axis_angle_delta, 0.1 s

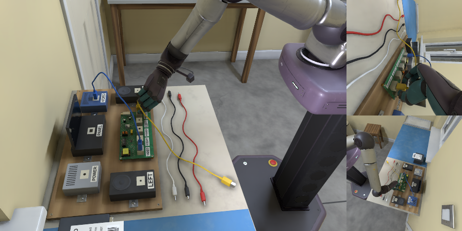R 611 3 64, 70 7 -71, -5 100 5, 11, tips 15 28 124, 16 66 125, 6 43 72, -10 41 61, -21 40 56. Base. Camera 545 690 656, -5 -74 -68, -100 4 3

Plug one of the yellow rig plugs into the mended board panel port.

position: 0.0 0.0 -0.1; rotation: -0.34 0.91 -0.22 0.1; gripper: 1.5; thumb: 0.0 -0.2 0.0; index: -0.1 0.2 0.0; middle: 0.0 0.1 0.1; ring: 0.0 0.0 0.2; little: 0.0 0.0 0.2
base: 0.0 0.0 0.0
